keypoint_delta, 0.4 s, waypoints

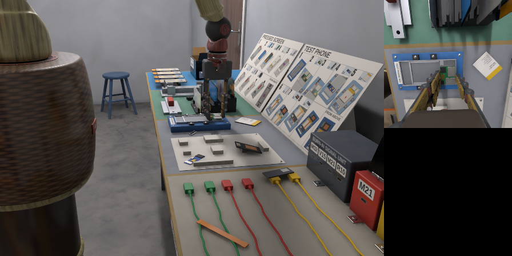R 81 365 1143, -1 100 0, 99 1 17, 41. Camera 1217, 0 35 94, 100 0 0

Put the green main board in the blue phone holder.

R499502499506501502494501500
